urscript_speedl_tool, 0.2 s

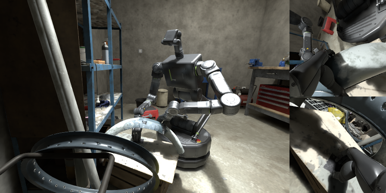R -35 575 988, 0 100 0, -6 0 -100, 31, tips 15 24 124, 21 70 125, 4 70 125, -12 70 122, -28 72 109. L 129 446 892, -37 92 -8, -1 -9 -100, 96, tips 15 30 112, 21 -122 113, 4 -124 114, -12 -124 110, -29 -120 90. Camera 869, 0 22 98, 100 -2 0

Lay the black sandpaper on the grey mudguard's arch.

speedl(in_tool([0.000, -0.005, 0.011, 0.00, 0.00, 0.00]), a=5) # right
rq_move(173) # right
set_thumb([0.000, 0.000, 0.000]) # right
set_index([0.000, 0.000, 0.000]) # right
set_middle([0.000, 0.000, 0.000]) # right
set_ring([0.000, 0.000, 0.000]) # right
set_little([0.000, 0.000, 0.000]) # right
speedl(in_tool([0.000, 0.000, 0.000, 0.00, 0.00, 0.00]), a=5) # left
rq_move(0) # left
set_thumb([0.000, 0.000, 0.000]) # left
set_index([0.000, 0.000, 0.000]) # left
set_middle([0.000, 0.000, 0.000]) # left
set_ring([0.000, 0.000, 0.000]) # left
set_little([0.000, 0.000, 0.000]) # left
